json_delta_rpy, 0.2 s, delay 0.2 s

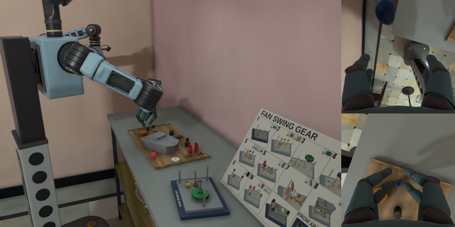R 439 -27 56, -5 37 -93, 99 12 0, 22, tips 19 -20 131, 19 19 131, -19 20 131, -19 -20 131. L 342 335 297, 0 0 -100, 0 -100 0, 112, tips 19 66 131, 19 -66 131, -19 -66 131, -19 66 131. Base. Camera -240 -1246 555, 54 78 -31, 82 -57 -1

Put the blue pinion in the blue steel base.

{"right": {"position": {"x": 0.2, "y": -0.1, "z": -3.8}}}
